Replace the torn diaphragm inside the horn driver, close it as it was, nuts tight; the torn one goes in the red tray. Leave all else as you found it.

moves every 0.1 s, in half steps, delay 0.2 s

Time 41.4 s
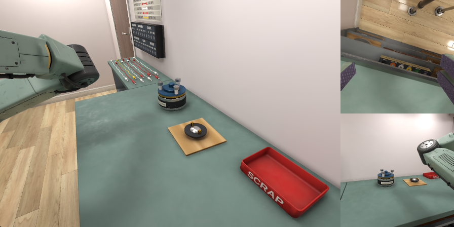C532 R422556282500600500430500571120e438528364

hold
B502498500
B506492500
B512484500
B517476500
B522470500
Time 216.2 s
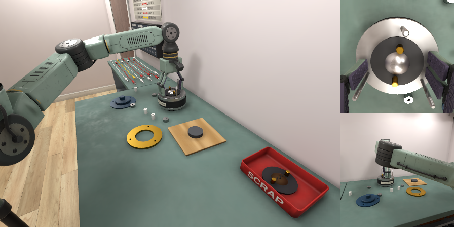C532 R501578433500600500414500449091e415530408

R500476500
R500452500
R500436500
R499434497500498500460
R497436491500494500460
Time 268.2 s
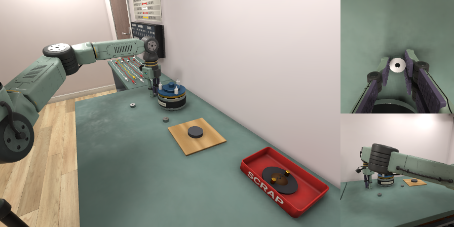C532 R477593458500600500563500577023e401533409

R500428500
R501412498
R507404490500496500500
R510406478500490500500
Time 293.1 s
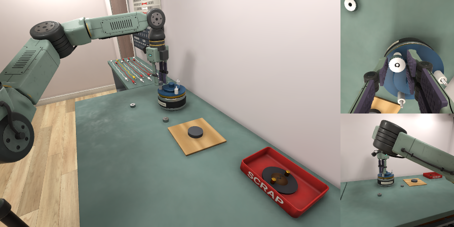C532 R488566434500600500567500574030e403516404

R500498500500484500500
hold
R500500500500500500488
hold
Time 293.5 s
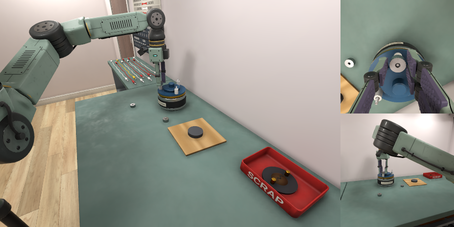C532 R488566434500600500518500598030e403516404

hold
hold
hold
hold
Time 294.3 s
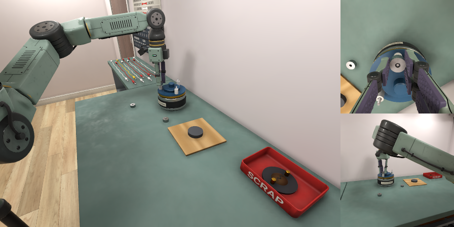C532 R488566434500600500528500596023e403516404

R500500500500616500500
R501500498500616500500
R501500498500614500500
R501500498500614500500
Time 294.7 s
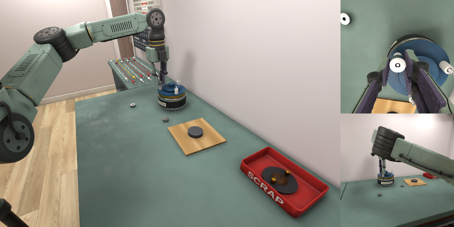C532 R488566434500600500589500546023e403520406

R501500498500614500500
R501500498500614500500
R501500498499616502500
R501500498499614502500
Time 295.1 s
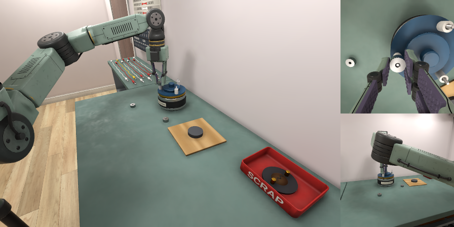C532 R488566434500600501597500475023e403524407

R499500497500612500500e499502502
R499500497498612499500
R499500497499612502500
R499500497499614502500
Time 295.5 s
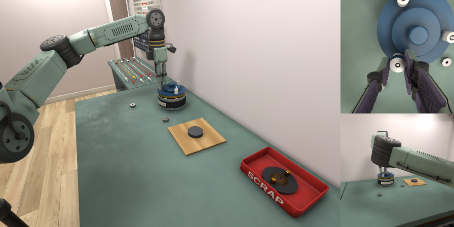C532 R488566434501600501537500407023e404527408

R499500497499614502500e499494497
R499500497500614500500e498484496
R499500497500614500500
R498500499499616502500
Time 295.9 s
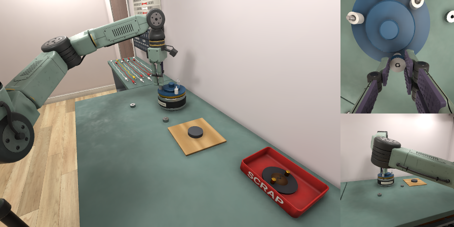C532 R488566434500600500456500410023e404527408

R498500499499614502500e503500499
R498500499500614500500e498488496
R498500499500614500500
R498500499500614500500
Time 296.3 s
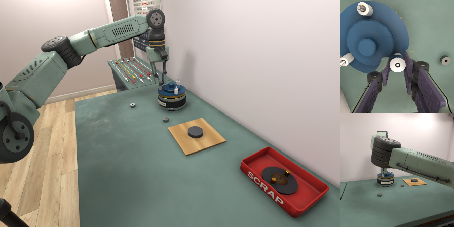C532 R488566434500600500404500473023e404527408

R498500499500616500500e502508504
R498500499502614501500e499488497
R498500499502596501500
R499500502500554500500
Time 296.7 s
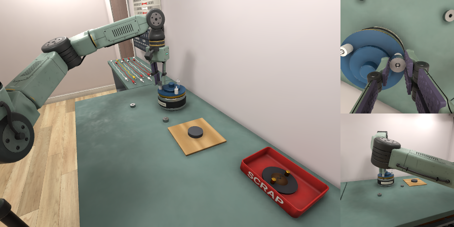C532 R488566434501600500410501544023e404528408

hold
hold
R500500500500498500510
R500500500500498500507
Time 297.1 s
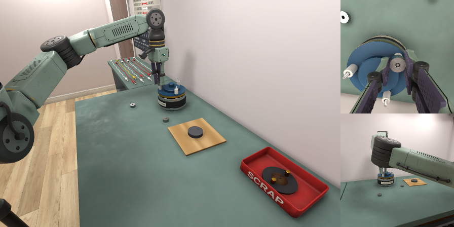C532 R488566434500600500438500579023e404527408

hold
R500500500
R500500500500498500500
R500500500500466500500
R500500500500422500500
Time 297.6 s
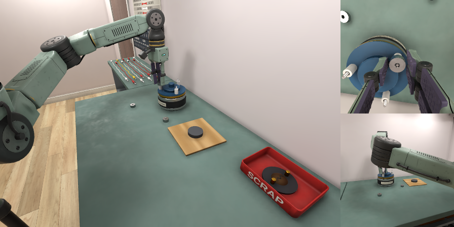C532 R488566434500600500438500578030e404527408

R500500500500398500500
R500500500500392500500
R500500500500392500500
R500500500500392500500e498474492
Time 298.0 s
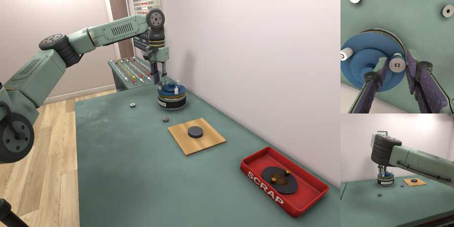C532 R488566434500600500410500543030e404525407

R500500500500390500500
R500500500500392500500
R500500500498394499500
R499500502500392500500
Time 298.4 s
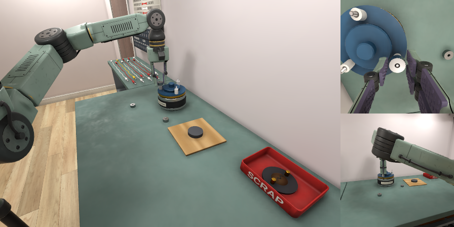C532 R488567434500600500406500465030e403520406

R500500500500390500500
R500500500500392500500e500500500
R500500500500392500500
R500500500500392500500e498500499
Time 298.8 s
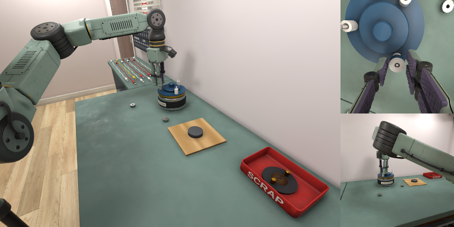C532 R488567434500600500459500409030e403516404

R500498500500392500500e499504502
R498500499500392500500
R500502500500394500500e499504502
R500500500500392500500e499506502
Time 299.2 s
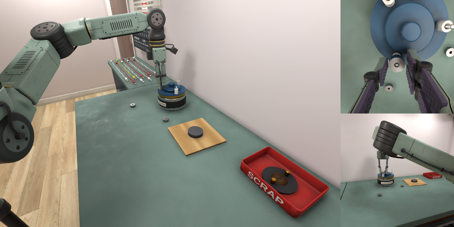C532 R488566434500600500527500404030e403517404

R500500500500390500500
R500498500500394500500e500500500
R500498500500426500500e499512504
R500502500500470500500
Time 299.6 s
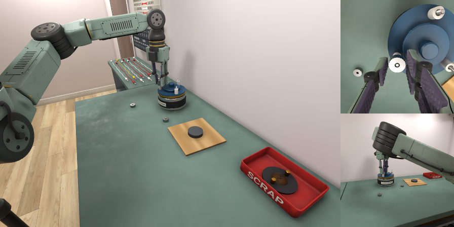C532 R488567434500600500591500460030e403516404

hold
R500500500500500500482
hold
hold
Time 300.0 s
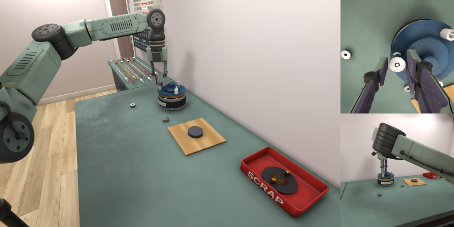C532 R488567434500600500600500492030e403518405

hold
hold
hold
hold
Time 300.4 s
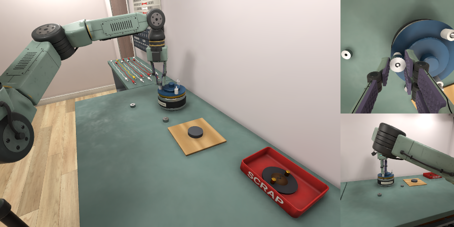C532 R488567434500600500600500492023e403518405

hold
R500500500500544500500
R500500500500588500500
R501500498500606500500
R501500498500606500500
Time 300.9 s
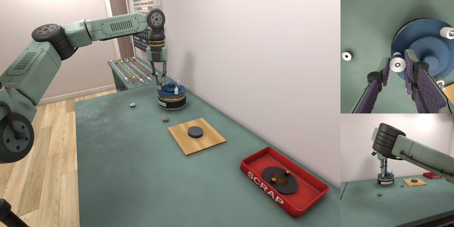C532 R488567434500600500598500480022e403519405

R501500498500610500500
R501500498500608500500
R501500498500606500500
R501500498500606500500
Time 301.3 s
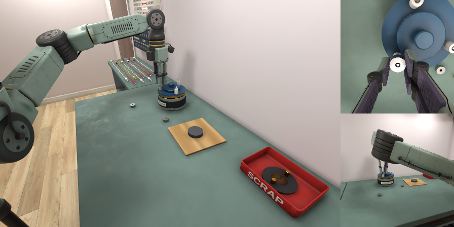C532 R488567434500600500555500416022e404523407

R501500498500608500500
R499500497500608500500
R499500497500608500500e499504502
R499500497500606500500e497492498
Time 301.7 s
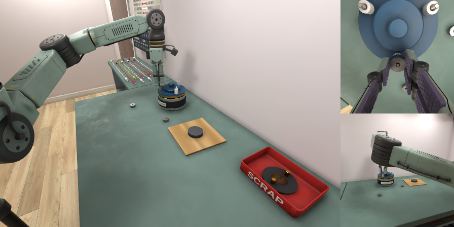C532 R488567434500600500479500402022e404526408

R499500497500610500500
R499500497500610500500
R499500497500608500500e503504502
R499500497500608500500e498488496
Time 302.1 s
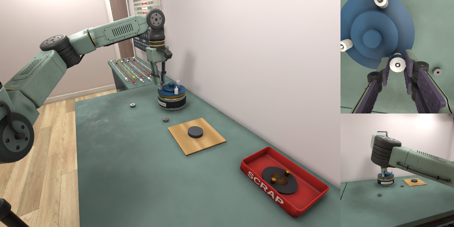C532 R488567434500600500416500446022e404527408

R498500499500608500500
R498500499500610500500
R498500499500608500500
R498500499500602500500
